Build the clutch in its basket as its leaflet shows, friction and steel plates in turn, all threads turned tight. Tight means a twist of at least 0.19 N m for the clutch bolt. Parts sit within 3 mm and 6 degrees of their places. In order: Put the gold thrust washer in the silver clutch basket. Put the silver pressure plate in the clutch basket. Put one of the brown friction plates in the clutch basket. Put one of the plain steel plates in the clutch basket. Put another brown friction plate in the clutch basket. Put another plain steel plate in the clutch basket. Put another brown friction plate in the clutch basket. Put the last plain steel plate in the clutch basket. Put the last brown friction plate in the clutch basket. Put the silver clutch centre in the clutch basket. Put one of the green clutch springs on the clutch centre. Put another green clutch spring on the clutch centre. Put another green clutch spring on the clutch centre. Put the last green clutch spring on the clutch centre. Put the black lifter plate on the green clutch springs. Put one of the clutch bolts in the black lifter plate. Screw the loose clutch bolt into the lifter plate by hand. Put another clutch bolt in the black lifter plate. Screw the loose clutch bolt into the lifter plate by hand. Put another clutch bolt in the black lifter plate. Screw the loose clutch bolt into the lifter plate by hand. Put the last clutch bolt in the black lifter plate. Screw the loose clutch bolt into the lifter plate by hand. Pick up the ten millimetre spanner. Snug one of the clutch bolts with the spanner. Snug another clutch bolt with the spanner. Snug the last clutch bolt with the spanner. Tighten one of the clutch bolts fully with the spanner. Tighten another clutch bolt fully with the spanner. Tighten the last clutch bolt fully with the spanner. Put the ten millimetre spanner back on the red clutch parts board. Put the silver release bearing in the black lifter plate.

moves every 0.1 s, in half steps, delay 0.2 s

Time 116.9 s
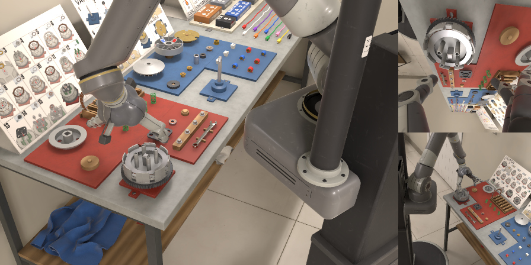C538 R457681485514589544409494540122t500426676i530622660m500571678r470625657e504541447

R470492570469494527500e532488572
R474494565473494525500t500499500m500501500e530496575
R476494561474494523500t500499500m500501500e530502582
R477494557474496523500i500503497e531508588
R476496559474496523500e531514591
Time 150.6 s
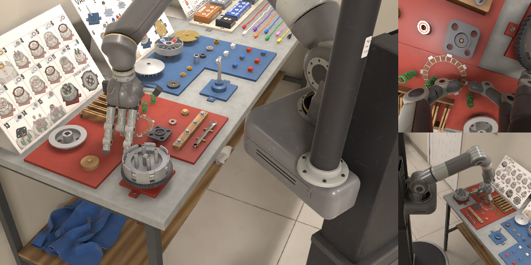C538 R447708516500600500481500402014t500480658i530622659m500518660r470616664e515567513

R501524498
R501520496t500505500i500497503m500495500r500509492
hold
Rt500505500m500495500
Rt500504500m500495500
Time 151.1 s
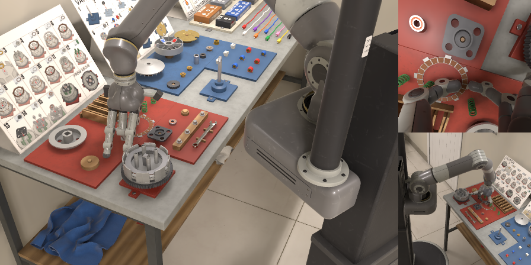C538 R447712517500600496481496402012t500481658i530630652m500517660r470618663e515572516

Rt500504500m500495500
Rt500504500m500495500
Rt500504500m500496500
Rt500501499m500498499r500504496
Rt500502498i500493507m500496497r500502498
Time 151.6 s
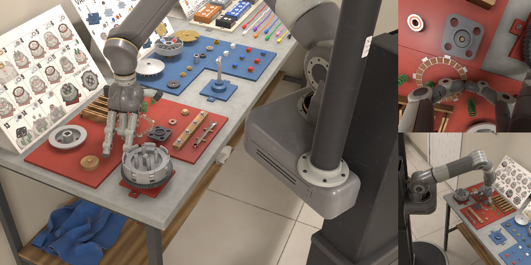C538 R447713517500600495481495402000t500487658i530629652m500509661r470620661e515572517

Ri500491509r500499500
Ri500490510m500496498r500499501
Rr500499500
Ri500489510r500501499
R502508497t500501499i500490509m500498499r500501499
R501504498t500498500i500493506m500502500r500504497
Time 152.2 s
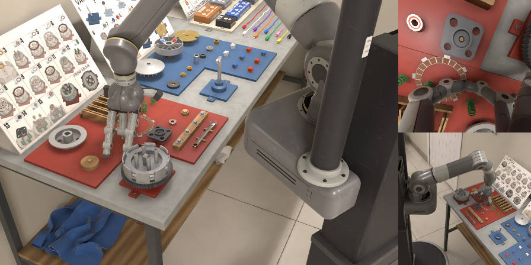C538 R447712516500600494481494402000t500488658i530628654m500508660r470616664e515572517

R503498500513502499500t500494500i500496504m500507500r500507494
R502496501513506499500t500493500i500496504m500509500r500507494
R500498500510506500500i500496504m500507500
R497502500510504500500i500497503r500502498
R498504499i500502498
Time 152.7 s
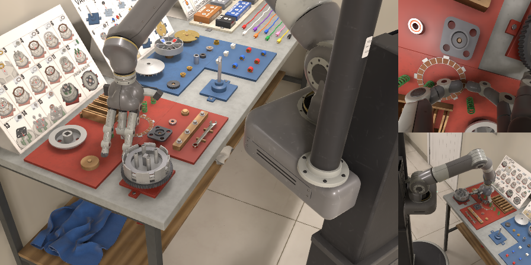C538 R447711516500600496478496402008t500483658i530624658m500515660r470624658e515570516

R500504500i500503497
R502508501
R502510501i500503497
R500508500i500504496
R500504500
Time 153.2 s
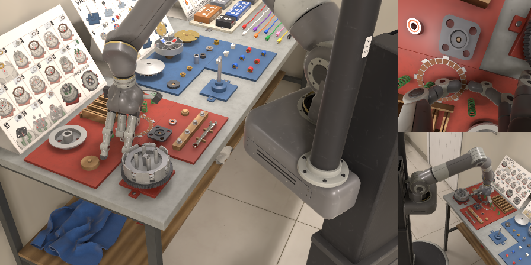C538 R447713516500600500477500403012t500481658i530622660m500517660r470624657e513570513

R500502500
R500502500i500503497
Rt500504500m500496500
Rt500505500m500495500
Rm500495500
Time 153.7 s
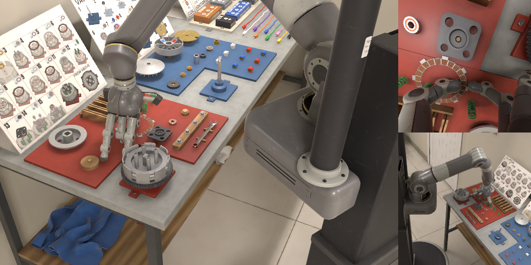C538 R447714516500600500477500403012t500481658i530621660m500517660r470624657e512570513

Rt500504500m500495500
Rt500500499m500498498
Rt500502498i500501499m500494496r500495504
Rt500505496i500497503m500490493r500493506
Rt500506496i500493505m500489494r500492506
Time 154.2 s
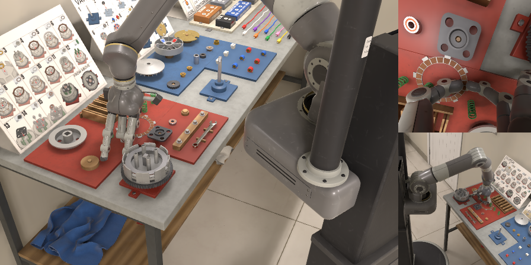C538 R447714516500600500477500403005t500484658i530621660m500513660r470624657e512570513

Rt500505497i500492506m500492496r500492506
Ri500492506r500492506
Ri500492505r500492506
Ri500493505m500491496r500492505
Rt500506497m500490495r500492505
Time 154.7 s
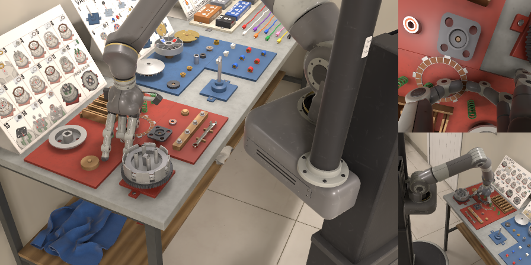C538 R447714516500600500477500403005t500484658i530612668m500513660r470617663e513570514

Rt500507496i500496502m500489494r500492505
R502502501501500498500i500501499r500492505
Ri500501499m500488494r500492505
Ri500497501r500492505
hold
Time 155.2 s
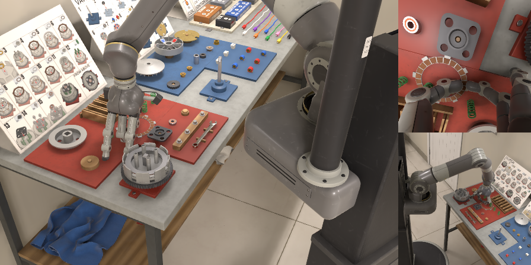C538 R447713516499600499477499403005t500484658i530606671m500513660r470614665e513570514

R499500502t500508496i500495503r500492505
R499496502i500494503
R498490503
R498486503i500497501r500492505
R499480502t500506496i500497501m500492495r500493504
R500476500t500504497i500497501m500495497r500494504
R500470500i500499500r500494503
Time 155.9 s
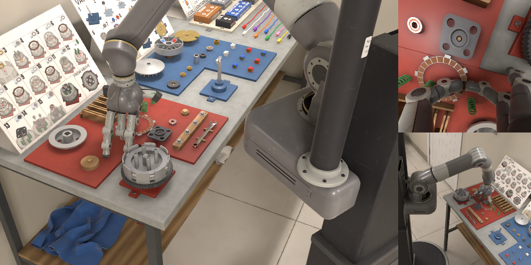C538 R447711517500600499477499403004t500484659i530597675m500512660r470606670e514569514

R500462500r500495503
R500448500i500502499
R501436498
R501430498
R501432496
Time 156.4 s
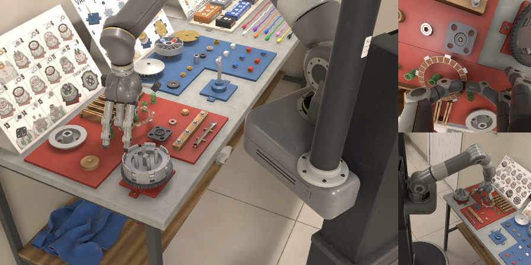C538 R447701517500600500477500403005t500484659i530596676m500512660r470598675e517563511

R504438488497500500500t500505496i500499500m500493497r500499501
R506448477494500501500t500506496i500499501m500492496r500498501e529474494
R511460464493500500500t500505496i500498501m500493497e525478496
R513470450490500500500t500506496m500492496r500498501
R515480437489498502500t500505496m500493497
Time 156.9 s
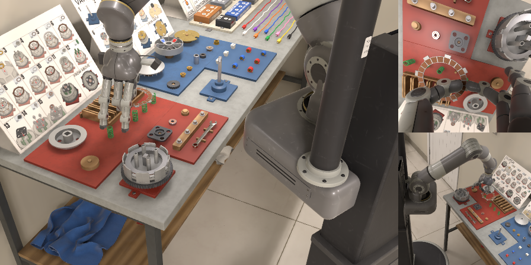C538 R448684513499600498477498403005t500484659i530596675m500512660r470597675e525552508

R519490428486498502500t500506496m500492496
R522494425484500501500m500493497r500499500
R522496425483500503500m500492496
R521494422485498504500t500507496m500491496
R521494422485498504500t500506496m500492496
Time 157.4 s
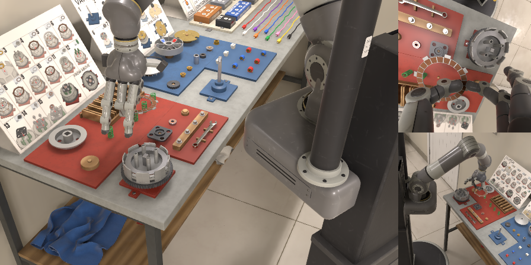C538 R453679496498599487478487403005t500484658i530595676m500512660r470595676e530547506

R521494422483498503500t500505497m500493497
R522496425483498503500t500506496m500492496
R521498426486500502500m500491495
R519500432486500502500t500507495m500490494
R512510452489498502500t500508495m500489494
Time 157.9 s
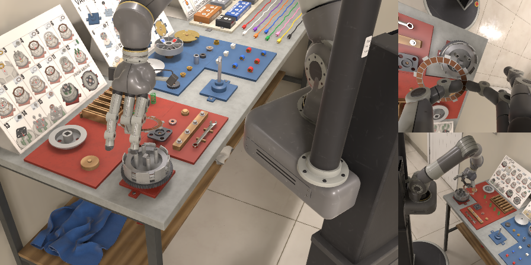C538 R459677474495596474481473406005t500484658i530595676m500512660r470594676e535545506

R507522476m500490495
R503524490497500500500t500507496m500491496
R501518496t500505497i500499500m500495498
R501508498t500504497i500501500r500501500
R502502501i500502499r500502499
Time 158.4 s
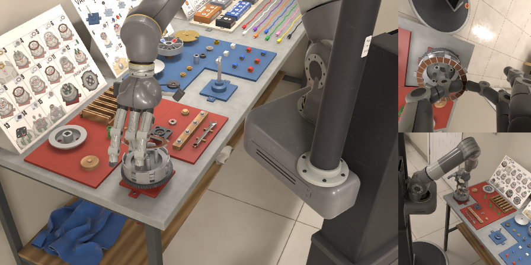C538 R462681462494594467481466408005t500484658i530595676m500512660r470594676e534547508

Ri500503499r500502499
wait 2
R500500500
R500502500502500501500
R500506500
R500508500
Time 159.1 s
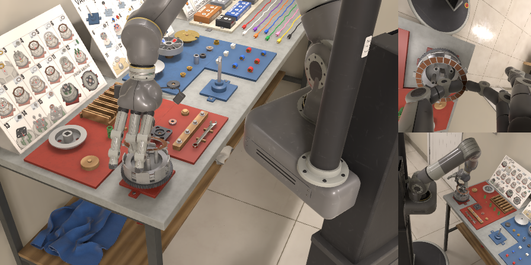C538 R462682462494594466481466408005t500484658i530597675m500512661r470596675e533548508

R500510500
R500510500r500501500
R500510500
R500508500
R500508500
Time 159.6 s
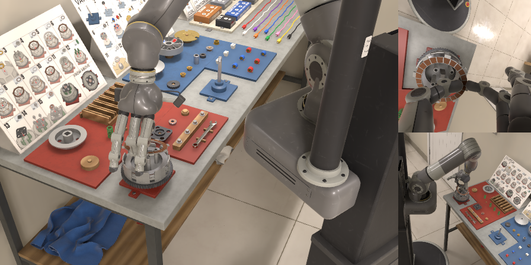C538 R462684462493594467481466408005t500484658i530597675m500512661r470597675e532549509

R502510501
R502510501
R500510500
R500510500
R500510500
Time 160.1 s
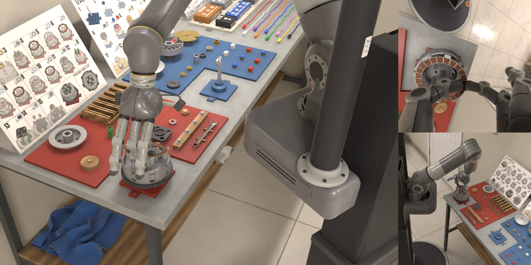C538 R462687462493594467481466408005t500484658i530597675m500512661r470597675e530550509

R500510500
R500508500t500503498m500496498
R500504500t500501499m500499499
Rt500499500m500501500
Rt500497500m500502500
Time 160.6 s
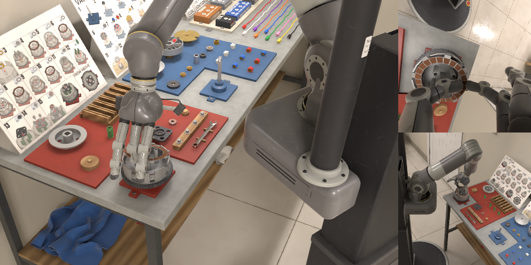C538 R462690462493594467481466408005t500484658i530597675m500513661r470597675e528552510

Rt500496500m500504500
Rt500494500i500509495m500507500r500509495
Rt500496500i500517490r500517490
Ri500516490r500519489
Ri500516489r500516489
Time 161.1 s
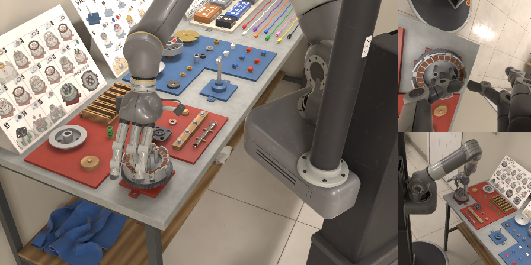C538 R462690462493594467481466408012t500481658i530599675m500516661r470599675e528552510

Ri500512491r500511491
Ri500510493m500500499r500508494
hold
Ri500502498r500503498
hold
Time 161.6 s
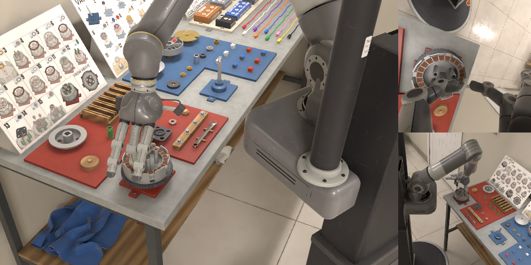C538 R462690462493594467481466408018t500478658i530622659m500520661r470622659e528552510

Ri500502498
Ri500505496
hold
Ri500503497
R500490500
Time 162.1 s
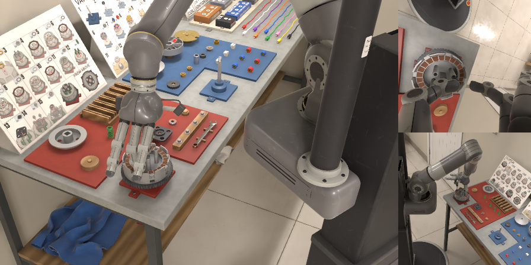C538 R462690462493594467481466408018t500478658i530622659m500520660r470625657e528552510

R500476500501502498500
R497460505
R487452511507504497500
R469462527515510493500
R452480537520516489500
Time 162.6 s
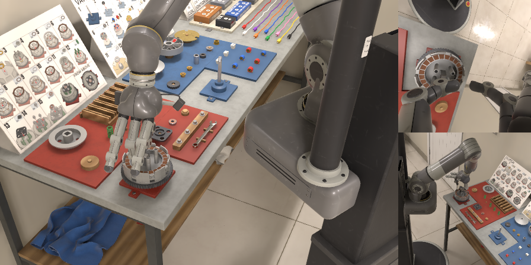C538 R461685462493594468480467408018t500478658i530625656m500520660r470625657e531549508

R443492545524520490500
R442494547526520491500
R447492543525518493500
R453494538523516495500
R469498527518510496500
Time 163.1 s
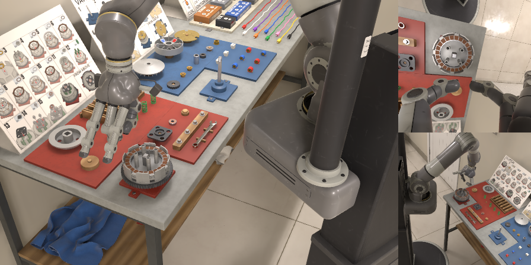C538 R449679473497599487464486408018t500478658i530625656m500520660r470624657e523544496

R481500516511506498500
R491500509
hold
hold
hold
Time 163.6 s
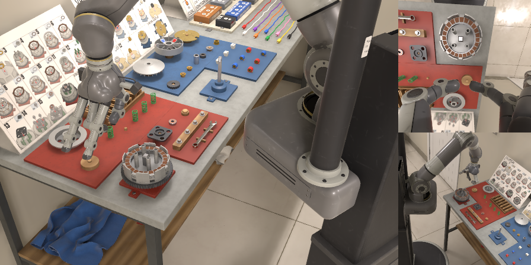C538 R441678480500600500456500410018t500478658i530625656m500520660r470624657e515545489

Rt500497503m500502503
Rt500483514m500517514
Rt500460521m500543521
Rt500443516m500558515
Rt500448506m500552504
Rt500463498m500532497
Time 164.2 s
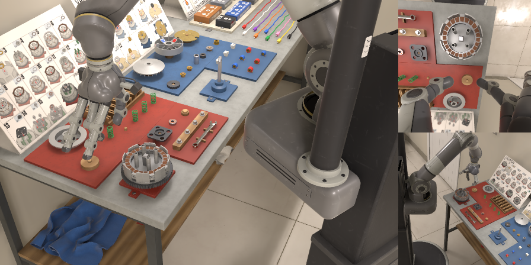C538 R441678480500600500456500410069t500455675i530625656m500548679r470624657e515545489

Rt500480496
hold
hold
R500486500
R500474500m500499500
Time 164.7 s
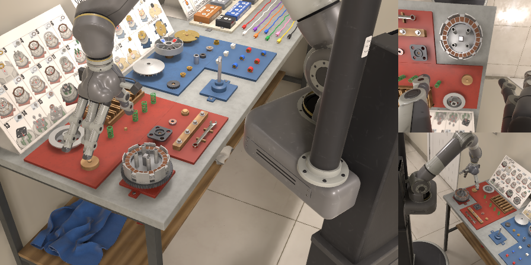C538 R441678480500600500456500410152t500408676i530625656m500590678r470624657e515545489

R498468503500502500500t500504501i500498502m500493502r500499501
R493472507t500503500i500500501m500497500r500500499
R489486509t500502501i500499501m500497501r500499500
R487502511500502500500t500505502i500496503m500492503r500497503
R486508512t500503499i500500499m500498499r500503497
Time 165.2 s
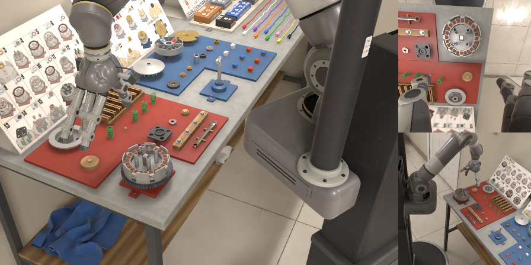C538 R440672481499600500455500411151t500411677i530625657m500586679r470623658e518542488

R485508511500502500500i500503497
R486508512t500501498m500501497
R486508512500502500500t500502499m500498499
R485508511500502500500t500504500m500496500
R485508511500502500500t500505500m500495500
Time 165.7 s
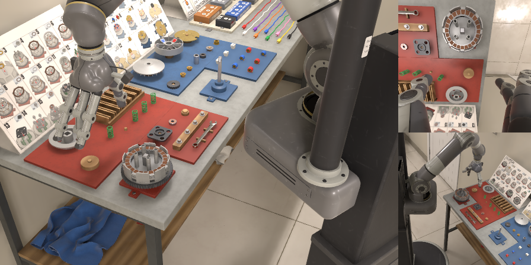C538 R436674484500600500454500411144t500414676i530621661m500582678r470624657e515545490

R486508512500502500500t500504500m500495500
R486508512t500503500m500495500
R486506512500502500500t500502500m500496500
R487508511t500506500m500495500
R485508511502502501500t500503500
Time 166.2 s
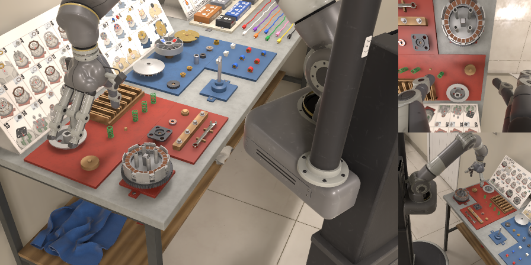C538 R432676487500600500452500412131t500420676i530621660m500575678r470625657e512549491

R485508511t500507500m500495500
R485508511500502500500t500499500m500498500
R486508512t500503501i500501499m500492501r500496503
R486506512500502500500t500502499i500504497m500495500r500501500
R487508511t500508499
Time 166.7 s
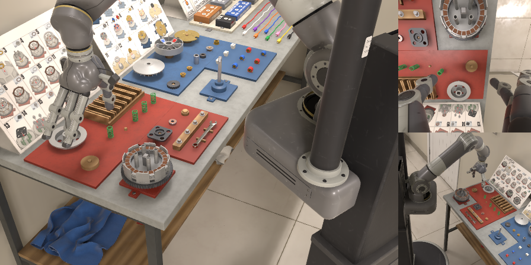C538 R427678490500600500450500413121t500425677i530621660m500569678r470624657e509553492

R486508512502502501500t500508499m500501499
R486508512t500502500i500501499m500495500r500498502
R485508511499502502500i500501499m500497500r500499500
R485508511t500506500m500495500
R486508512500502500500t500510500m500495500r500501499
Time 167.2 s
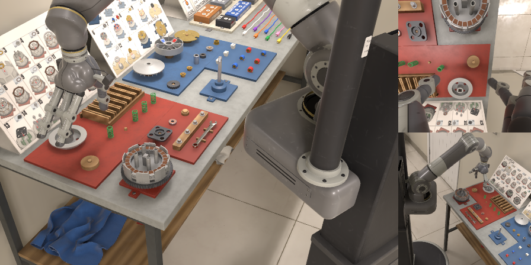C538 R423681494500600500449500414108t500431676i530624657m500563678r470624657e506556493

R487506511t500502500m500497500
R487508511500502500500t500504500i500497503m500491500r500499501
R486508512t500504500i500499500m500495500r500500501
R485508514502502501500t500510500m500495500
R485508511t500502500m500496500
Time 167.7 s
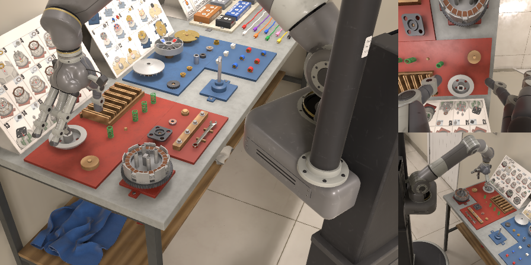C538 R419683497500600500447500415095t500437676i530624658m500555678r470624657e503560495

R486508510500502500500t500504500i500501499m500490500r500495504
R486508512t500503500i500505495m500495500r500500499
R486508512500502500500t500510500m500496500r500501499
R485506511t500502500i500505495m500497500r500502498
R485506511500502500500t500501500i500506495r500502499
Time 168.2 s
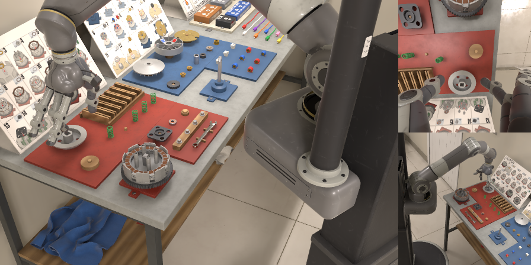C538 R415685500501600500446500416080t500443676i530619662m500547678r470622659e500565495

R487508511500504500500t500507500m500495500
R486508512t500502500m500498500
R486508512t500505499i500500499m500493499r500497503
R487508511502502501500t500505500i500501499m500495500r500499501
R485508511t500512500m500495500
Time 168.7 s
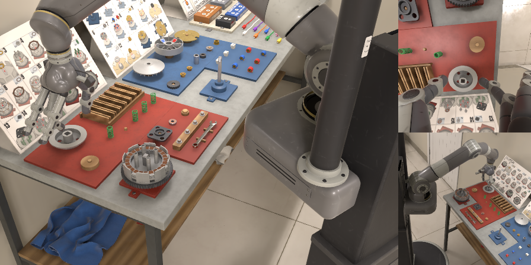C538 R411687503501600500444500417069t500450676i530624657m500543678r470625656e497570496

R485508511499502502500t500507500m500500501r500501499
R486508512t500503499i500502498m500494499r500499500
R486506512500502500500t500503500i500502498m500497500r500500499
R487508511t500505500m500495500
R486512510502502501500m500496500
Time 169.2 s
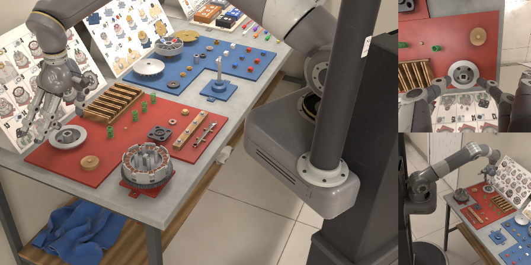C538 R407690507500600500443500418055t500458676i530622659m500536678r470622660e494574496

R486514512t500505500m500495500
R490524510500502500500t500505500m500495500
R493530507t500505500
R495534504t500505500
R499528502t500503499m500496499r500505496
